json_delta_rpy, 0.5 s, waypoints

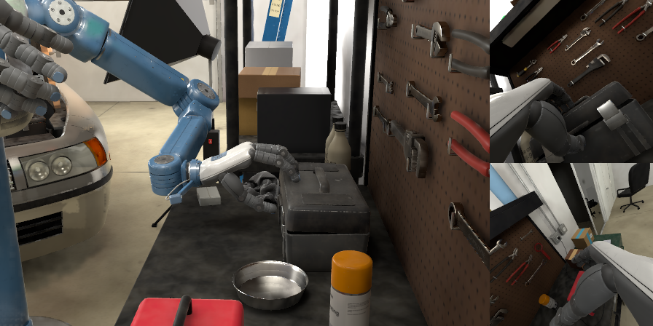R 823 -66 504, 36 78 -51, 86 -49 -15, 136, tips 21 -16 175, 30 148 177, 6 149 178, -18 150 173, -40 147 146. L 682 501 132, 57 60 -56, -39 -40 -83, 74, tips 21 -19 177, 30 -115 178, 6 -115 178, -18 -116 173, -39 -119 155. Camera 1545 -371 596, -71 63 -31, 66 75 -1

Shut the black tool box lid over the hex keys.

{"right": {"position": {"x": -0.2, "y": -0.6, "z": 0.7}, "rotation": {"roll": 0.1, "pitch": -0.1, "yaw": -0.1}}, "left": {"position": {"x": -4.8, "y": -6.4, "z": -18.0}, "rotation": {"roll": -1.8, "pitch": 2.2, "yaw": 0.0}, "grip": 0.48, "thumb": {"thumb_x": -0.1, "thumb_y": 2.5, "thumb_z": 0.0}, "index": {"index_x": 0.0, "index_y": 0.3, "index_z": -0.2}, "middle": {"middle_x": 0.0, "middle_y": 0.2, "middle_z": -0.1}, "ring": {"ring_x": 0.0, "ring_y": 0.6, "ring_z": 0.0}, "little": {"little_x": 0.1, "little_y": 0.6, "little_z": 0.0}}}
